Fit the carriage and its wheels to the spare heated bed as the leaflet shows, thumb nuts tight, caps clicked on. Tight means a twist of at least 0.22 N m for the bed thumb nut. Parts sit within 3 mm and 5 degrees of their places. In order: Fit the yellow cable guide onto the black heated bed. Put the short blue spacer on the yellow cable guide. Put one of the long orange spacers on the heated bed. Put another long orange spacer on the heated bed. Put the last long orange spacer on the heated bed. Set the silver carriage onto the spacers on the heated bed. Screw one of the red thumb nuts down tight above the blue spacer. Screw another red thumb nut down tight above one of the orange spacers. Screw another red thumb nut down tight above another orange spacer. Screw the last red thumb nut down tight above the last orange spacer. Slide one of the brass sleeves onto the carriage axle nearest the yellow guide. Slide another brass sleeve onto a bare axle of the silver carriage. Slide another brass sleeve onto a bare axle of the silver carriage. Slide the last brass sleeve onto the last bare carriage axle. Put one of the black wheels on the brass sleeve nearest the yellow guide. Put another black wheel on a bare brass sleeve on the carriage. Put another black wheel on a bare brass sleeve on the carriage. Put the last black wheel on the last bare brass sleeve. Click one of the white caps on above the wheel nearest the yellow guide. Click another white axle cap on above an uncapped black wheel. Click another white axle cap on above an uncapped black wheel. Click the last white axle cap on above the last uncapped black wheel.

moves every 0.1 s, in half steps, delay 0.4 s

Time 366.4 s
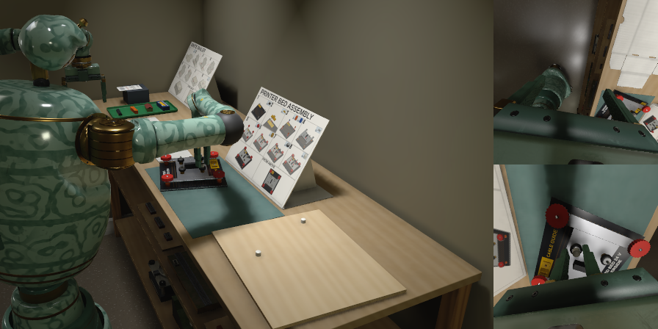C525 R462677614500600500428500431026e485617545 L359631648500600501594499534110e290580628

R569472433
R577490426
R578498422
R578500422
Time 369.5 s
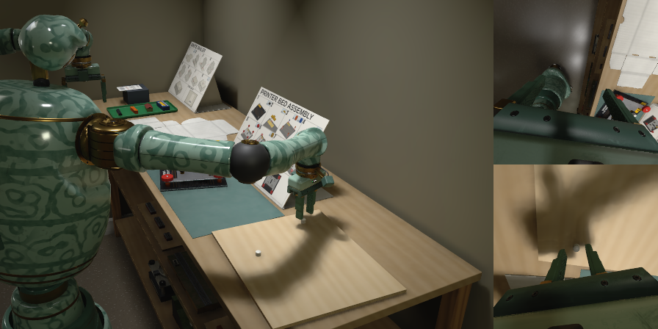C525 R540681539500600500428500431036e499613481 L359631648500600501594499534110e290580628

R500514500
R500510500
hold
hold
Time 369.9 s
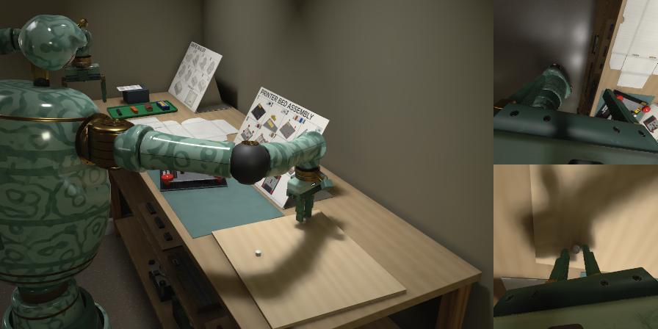C525 R539685539500600500428500431026e499614482 L359631648500600501594499534110e290580628

R499498498500500500474
hold
hold
hold
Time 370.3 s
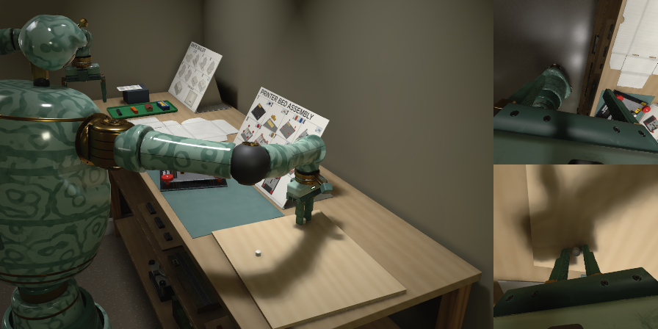C525 R539687539500600500428500431026e499615482 L359631648500600501594499534110e290580628

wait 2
R500472500
R497444503
R482424512
R464420525
R439446542
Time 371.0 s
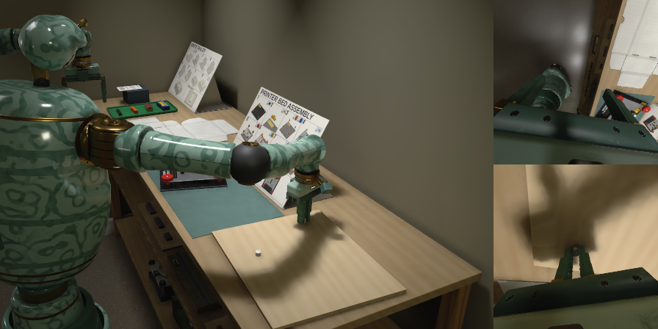C525 R539686539500600500428500431013e499614482 L359631648500600501594499534110e290580628

R419480559
R411496568
R410500569
R408500568
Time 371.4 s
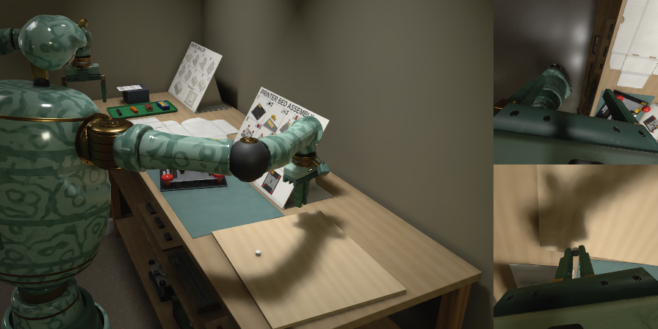C525 R534670543500600501428501431013e498611481 L359631648500600501594499534110e290580628

R407498566
R408498568e504496559
R410500567
R410498567
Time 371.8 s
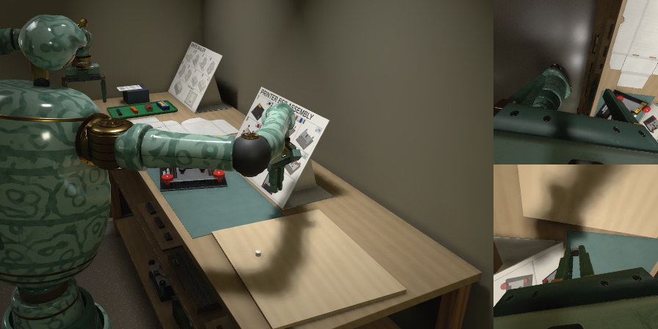C525 R515670558500600500428500431013e500611489 L359631648500600501594500534110e290580628

R410500567
R411498568500498500500
R410498567
R410498567
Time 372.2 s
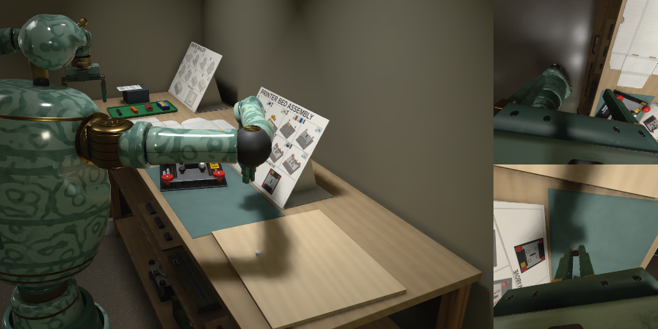C525 R496670573500600500428500431013e500611503 L359631648500600501594500534110e290579628

R411500565
R413500567
R411498568
R414498566
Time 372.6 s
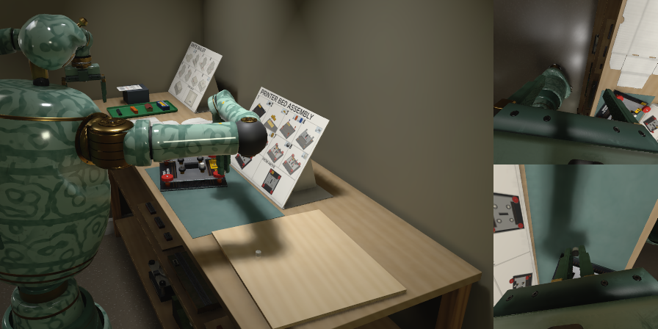C525 R476669588500600500428500430013e497612521 L359631648500600501594500534110e290579628

R421502558
R440510544
R462518529
R483512514
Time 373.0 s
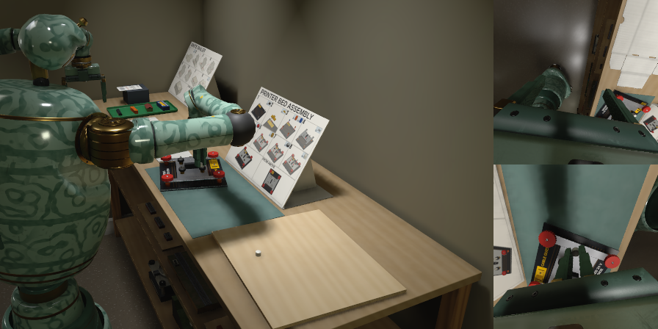C525 R457669602500600499428499430013e488613540 L359631648500600501594500534110e290579628

R495504504
hold
hold
hold
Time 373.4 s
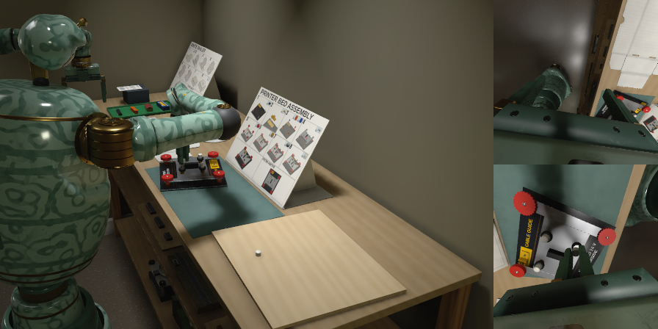C525 R445672611500600500428500430013e482615549 L359631648500600501594499534110e290579628

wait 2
R499504498
R499510498
R499510498
R499506498
R499510498
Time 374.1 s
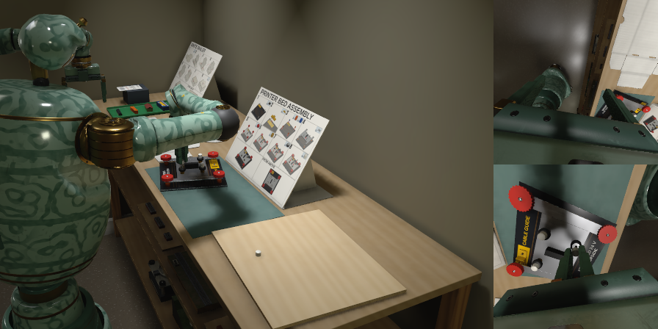C525 R445672611500600500429500430013e482615549 L359631648500600501594499534110e290579628

R500514500
R500510500
hold
hold
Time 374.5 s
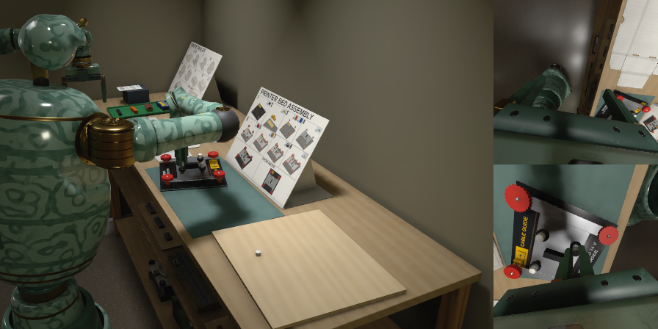C525 R445675611500600500429500430013e482617549 L359631648500600501594499534110e290579628

R499504498
R499508498
R499510498
R502512499
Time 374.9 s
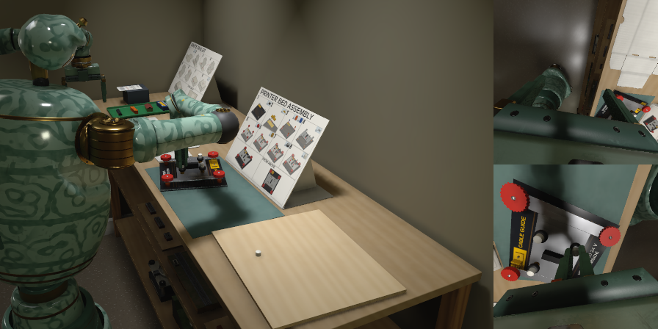C525 R445676611500600500428500430013e482617549 L359631648500600501594499534110e290579628

R502512499
hold
hold
R502502499
R500496497
R500494497
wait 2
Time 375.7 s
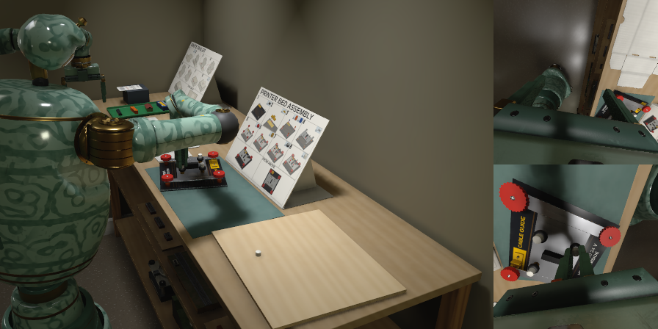C525 R445677611500600500429500430013e482617549 L359631648500600501594499534110e290579628

R500496500
R500498500500500500513
hold
hold
hold
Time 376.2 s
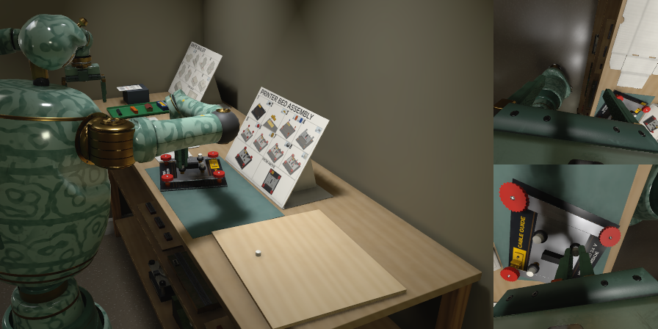C525 R445677611500600500429500430013e482617549 L359631648500600501594499534110e290579628

hold
hold
R504480489
R514464476500502500510
R530470449500504500500
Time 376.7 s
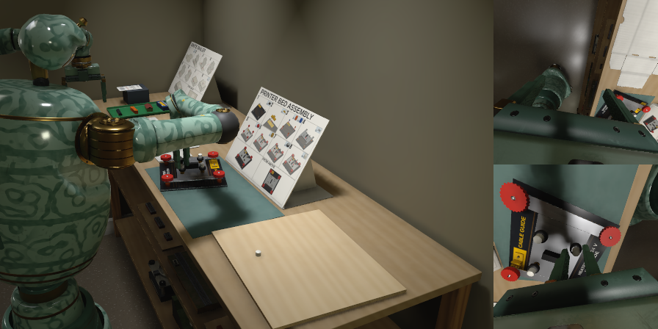C525 R445676611500600500429500430026e482617549 L359631648500600501594499534110e290579628

R549486424500506500500
R557496409500508500500
R557498406498510501500e548506404
R555500406497510500500
